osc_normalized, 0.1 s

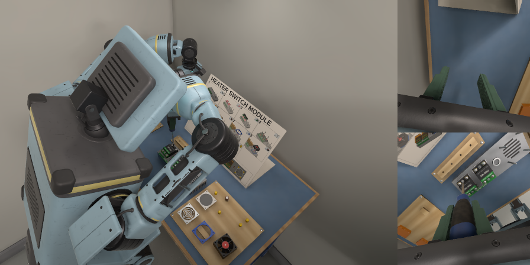R 376 73 210, -6 3 -100, -35 -94 -1, 29. L 601 317 126, 1 0 -100, -100 0 -1, 51. Base. Camera 79 -553 973, 36 53 -76, 85 -53 4

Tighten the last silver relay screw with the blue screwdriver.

[-0.002, -0.002, -0.001, -0.003, 0.004, 0.355, 1.00, 0.000, 0.000, 0.000, 0.000, 0.000, 0.000, 0.08, 0.000, 0.000, 0.000]
